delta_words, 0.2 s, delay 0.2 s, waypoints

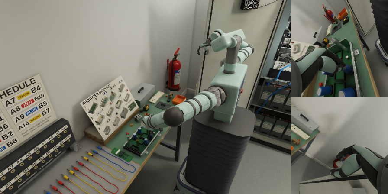R 460 624 1519, 0 100 0, -74 0 67, 39, tips 13 14 105, 20 64 106, 5 65 105. L 3 933 912, -1 100 -3, -4 -3 -100, 0, tips 13 -37 104, 20 -42 105, 4 -40 104. Base. Camera 995, -2 57 82, 100 4 0

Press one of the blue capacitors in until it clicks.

R left 6 tipaway 0t500500500m500499500 L left 10 up 10 near 10 cw 1 tipright 1 open 1t501487495i499504498m500504498 B500499500
